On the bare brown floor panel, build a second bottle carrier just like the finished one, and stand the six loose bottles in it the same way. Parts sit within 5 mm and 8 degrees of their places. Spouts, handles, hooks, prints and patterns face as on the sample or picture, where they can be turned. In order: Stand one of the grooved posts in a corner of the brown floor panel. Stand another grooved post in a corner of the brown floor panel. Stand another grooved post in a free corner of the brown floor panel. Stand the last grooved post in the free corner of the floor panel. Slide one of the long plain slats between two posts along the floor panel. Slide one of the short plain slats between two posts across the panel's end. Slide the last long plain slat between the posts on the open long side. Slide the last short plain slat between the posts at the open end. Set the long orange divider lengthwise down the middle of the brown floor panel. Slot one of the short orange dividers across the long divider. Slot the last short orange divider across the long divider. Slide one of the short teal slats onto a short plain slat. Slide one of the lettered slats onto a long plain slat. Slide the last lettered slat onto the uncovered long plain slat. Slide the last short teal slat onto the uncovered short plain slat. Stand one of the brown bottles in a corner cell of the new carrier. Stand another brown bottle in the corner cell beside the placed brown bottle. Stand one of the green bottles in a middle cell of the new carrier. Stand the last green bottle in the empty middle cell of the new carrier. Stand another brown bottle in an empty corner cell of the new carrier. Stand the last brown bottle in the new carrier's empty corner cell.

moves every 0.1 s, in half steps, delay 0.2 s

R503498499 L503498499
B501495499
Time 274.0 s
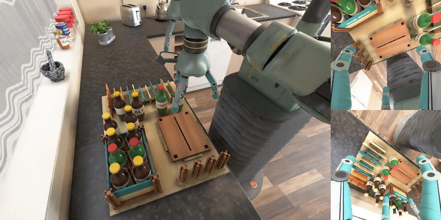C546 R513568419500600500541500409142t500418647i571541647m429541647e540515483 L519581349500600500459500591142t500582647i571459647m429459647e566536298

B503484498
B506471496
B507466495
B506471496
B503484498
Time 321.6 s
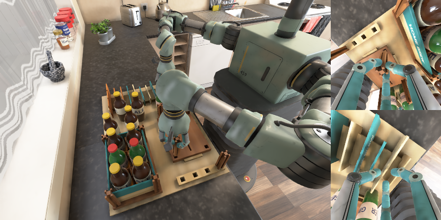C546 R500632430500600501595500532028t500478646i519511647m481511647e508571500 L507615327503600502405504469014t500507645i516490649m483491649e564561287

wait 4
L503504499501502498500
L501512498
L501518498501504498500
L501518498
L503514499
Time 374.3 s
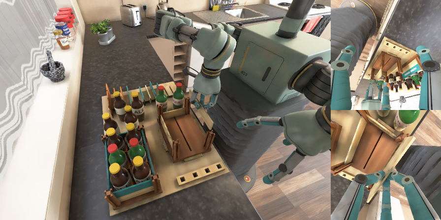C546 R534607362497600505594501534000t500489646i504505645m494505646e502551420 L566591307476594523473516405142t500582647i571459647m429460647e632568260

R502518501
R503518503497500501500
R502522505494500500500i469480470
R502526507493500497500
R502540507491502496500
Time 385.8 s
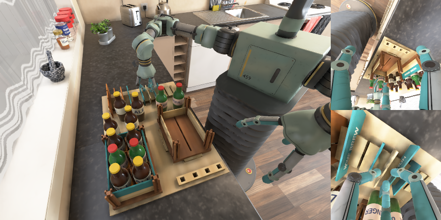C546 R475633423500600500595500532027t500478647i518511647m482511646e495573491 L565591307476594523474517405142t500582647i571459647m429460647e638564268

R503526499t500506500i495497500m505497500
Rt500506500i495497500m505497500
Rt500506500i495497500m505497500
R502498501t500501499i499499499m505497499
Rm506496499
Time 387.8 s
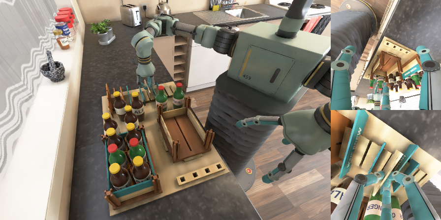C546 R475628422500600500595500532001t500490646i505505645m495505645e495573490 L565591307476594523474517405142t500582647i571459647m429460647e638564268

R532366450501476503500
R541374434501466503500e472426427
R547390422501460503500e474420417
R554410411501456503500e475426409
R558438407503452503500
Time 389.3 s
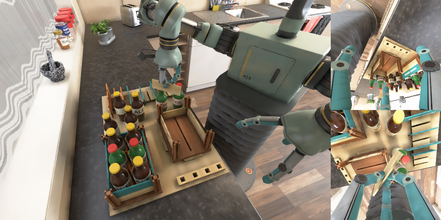C546 R502591375495600501540501592001t500490646i505505645m495505645e485546443 L565591307476594523474517405142t500582647i571459647m429460647e638564268

R559498403499450502500
R558498405499450502500
R558498405501450503500
R558502405500450504500
R558510405500450504500
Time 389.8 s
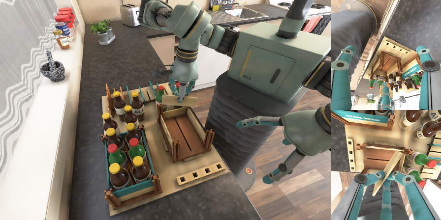C546 R514591355493600500505501600001t500490646i505505645m495505645e488542421 L566591307476594523474517405142t500582647i571459647m429460647e638564268

R553532413499454502500
R545560427499462502500
R531574448500472500500
R518570470
R508548490500492500500
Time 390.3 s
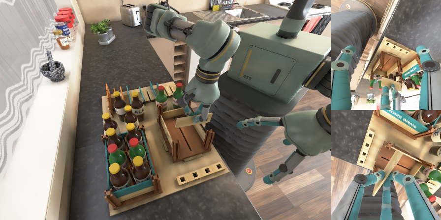C546 R525597336492600498473500596001t500490646i505505645m495505645e496542401 L566591307476594523474517405142t500582647i571459647m429460647e638564268

R504526500
hold
hold
R500498504498500499500
hold
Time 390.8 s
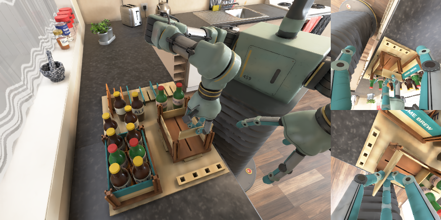C546 R526606334492600498468499595001t500490646i505505645m495505645e496548396 L566591307476594523474517405142t500582647i571459647m429460647e638564268

hold
hold
hold
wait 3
R498498506
hold
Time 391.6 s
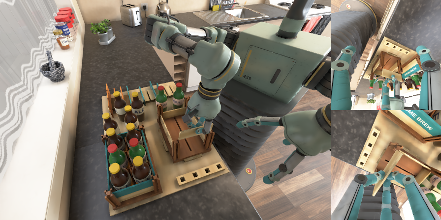C546 R526606334492600497468500595001t500490646i505505645m495505645e495548396 L566591307476594523474517405142t500582647i571459647m429460647e638564268

hold
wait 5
R502500507499500502500
R503504510497502503500
R503510510
R502516507
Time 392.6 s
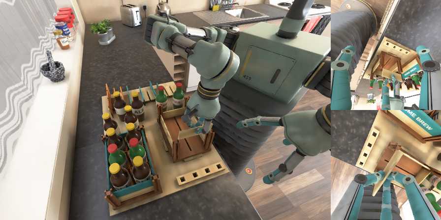C546 R526606334492600497468500595001t500490646i505505645m495505645e495548397 L566591307476594523474517405142t500582647i571459647m429460647e638564268

R502518505
R503516503
R503516503
R501516503501500498500
R497522501503500493500
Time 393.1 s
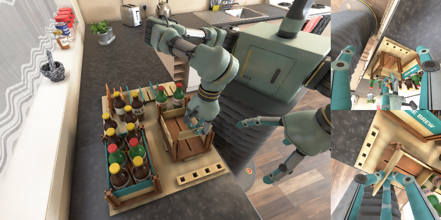C546 R526609335491599496469501595001t500490646i505505645m495505645e494550397 L566591307476594523474517405142t500582647i571459647m429460647e638564268

R496526500504500489500
R496540499503498486500
R498552495502498488500
R500570496
R499582497e490570492
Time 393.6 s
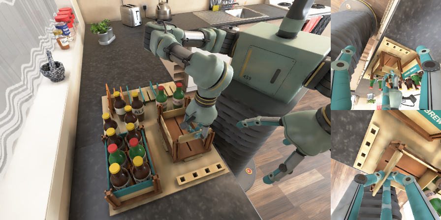C546 R526613334494600498469500595001t500490646i505505645m496505645e493555396 L566591307476594523474517405142t500582647i571459647m429460647e638564268

R500584500
R501576503
R501558503500500500500
R501538503
R501520503
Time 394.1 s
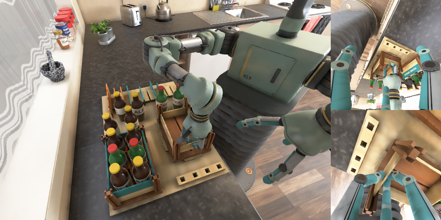C546 R526630333499600499468501595001t500490646i505505645m496505645e491567395 L566591307476594523474517405142t500582647i571459647m429460647e639564268

hold
R500504504t500527482
hold
hold
Rt500515492i483489488m517489487
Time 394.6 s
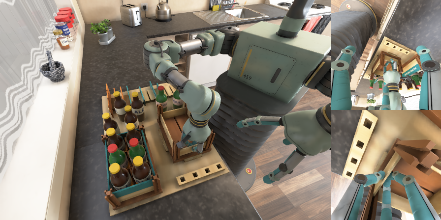C546 R526634333499600499468501595000t500490646i505505645m496505645e491570395 L566591307476594523474517405142t500582647i571459647m429460647e639564268

Rt500500499i499500500m501500500
Rt500499500i501501500m499501500
Rt500498500i502501500m498501500
Rt500497500i503501499m498501499
Rt500492500i507503500m492504500
Rt500490500i510504501m489504500
Rt500494501m490503501
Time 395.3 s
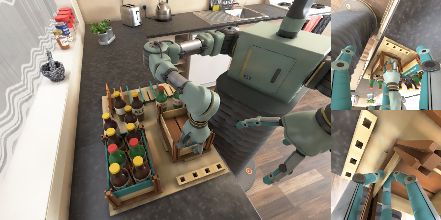C546 R526635333499600499468501595007t500486646i508507645m493507646e491571395 L566591307476594523474517405142t500582647i571459647m429460647e639564268

Rt500498500i506502501
hold
hold
hold
R501492503
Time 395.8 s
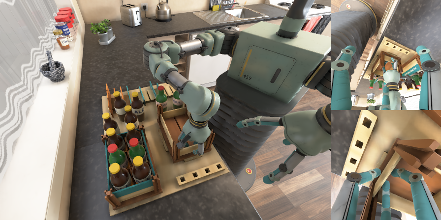C546 R526635334499600499468501595027t500478646i519511646m482511646e491571395 L566591307476594523474517405142t500582647i571459647m429460647e639564268

R501484503
R501468503
R500452504
R493432508500504500500
R480416518500510500500
R460406532500518500500
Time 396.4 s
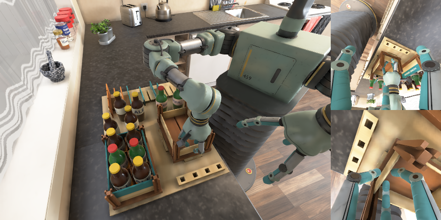C546 R526632333499600499468501595027t500478646i519511646m482511646e491568395 L566591307476594523474517405142t500582647i571459647m429460647e639564268

R438404549500528500500
R420406561500536500500
R410410570500540500500
R405418575500542500500
R401430578500544500500
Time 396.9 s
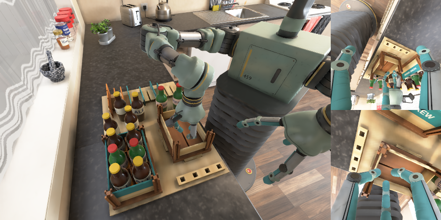C546 R517614340499600499481501598027t500478646i519511646m482511646e489557405 L566591307476594523474517405142t500582647i571459647m429460647e639564268

R397448578500548500500
R394468581500550500500
R391484582501550498500
R390494584500550500500
R390498584500550500500
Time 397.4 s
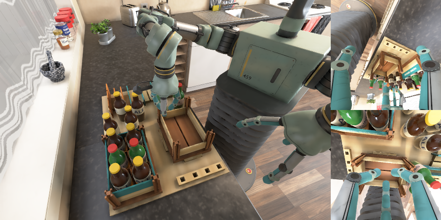C546 R497601355499600499513501599027t500478646i519511646m482511646e485550424 L566591307476594523474517405142t500582647i571459647m429460647e639564268

R391498582500550500500
R391496582500548500500
R391496582500548500500
R393496583502548501500
R394498581502550501500
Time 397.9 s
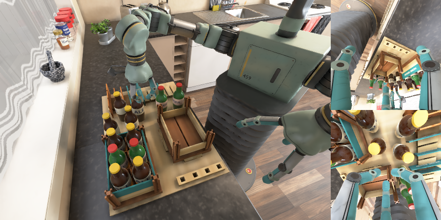C546 R474601371499600499546501589027t500478646i519511646m482511646e483551441 L565591307476594523474517405142t500582647i571459647m429460647e639564268

R392496580502550501500
R392496580500550500500
R391500582499550502500
R393508583499550502500
R396528580501548503500
